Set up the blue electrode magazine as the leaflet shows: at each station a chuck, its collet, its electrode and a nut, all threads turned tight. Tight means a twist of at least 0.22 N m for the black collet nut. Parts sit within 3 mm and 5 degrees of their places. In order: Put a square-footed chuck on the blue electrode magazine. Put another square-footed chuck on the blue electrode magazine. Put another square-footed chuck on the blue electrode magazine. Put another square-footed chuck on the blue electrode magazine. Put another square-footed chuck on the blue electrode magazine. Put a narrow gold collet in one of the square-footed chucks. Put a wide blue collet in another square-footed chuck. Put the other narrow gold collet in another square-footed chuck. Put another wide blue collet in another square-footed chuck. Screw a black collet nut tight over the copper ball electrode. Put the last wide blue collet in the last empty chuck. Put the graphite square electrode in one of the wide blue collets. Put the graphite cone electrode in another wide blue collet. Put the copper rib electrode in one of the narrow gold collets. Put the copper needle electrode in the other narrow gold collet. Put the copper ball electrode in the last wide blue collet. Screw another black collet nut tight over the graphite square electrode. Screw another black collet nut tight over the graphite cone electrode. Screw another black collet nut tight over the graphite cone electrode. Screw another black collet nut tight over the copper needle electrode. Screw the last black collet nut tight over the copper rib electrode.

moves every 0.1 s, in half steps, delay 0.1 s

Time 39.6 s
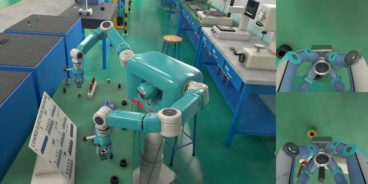C531 R410704620500600500548500588018t500485621i515500622m500517622r483500622e456617666 L475707454500600500409500541019t500515622i515500622m500483622r484500622e544640435

R570494390499510498500
R568496391500512500500
R567496389500512500500
R567496389499510498500
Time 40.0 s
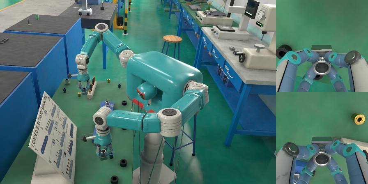C531 R424703595500600500555500584018t500485621i515500622m500517622r483500622e447621660 L475707454500600500409500541019t500515622i515500622m500483622r484500622e544640435

R568496391499510498500
R568496391500512500500e419538398
R568496391500512500500e424536379 Li464500470m499538466r538500466
R568496391500512500500e436536364
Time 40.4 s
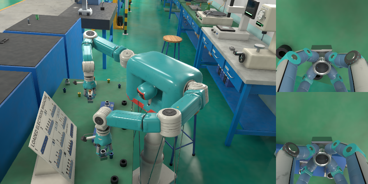C531 R438703571500600500561500579018t500485621i515500622m500517622r483500622e429629643 L474707454500600500409500541019t500515622i515500622m500483622r484500622e544640435

R568496391499512498500e450532358
R568496391499510498500
R568502391500510500500
R567512393498510501500
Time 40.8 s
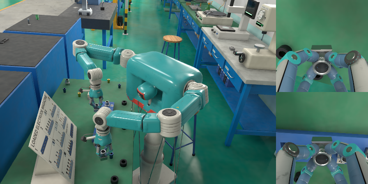C531 R452704546500600500567500574018t500485621i515500622m500517622r483500622e418636612 L474707454500600500409500541018t500515622i516500622m500483622r484500622e544640435

R555528413498508501500 Lm499538466
R540538438500506500500 Lm499538466
R522530468 Lm499538466
R510514492 Lm499538466
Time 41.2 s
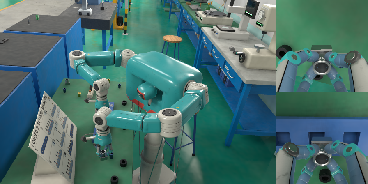C531 R463711529500600501571499570018t500485621i515500622m500517622r483500622e419644586 L474707454500600500409500541018t500515622i516500622m500483622r484500622e544640435

R503502501 Lm499538466
Lm499538466
Lm499538466
Lm499538466
R501496502 Lm499538466
R500500500498502501500 Lm499538466
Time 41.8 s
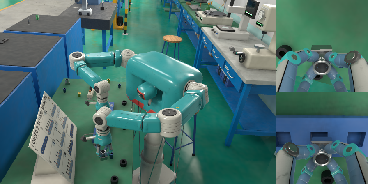C531 R463712529500600500571500570018t500485621i515500622m500517622r483500622e419646584 L474707454500600500409500541018t500515622i516500622m500483622r484500622e544640435

R499502496 Lm499538466
R499504496 Lm499538466
R500504496 Lm499538466
R501506497 Lm499538466
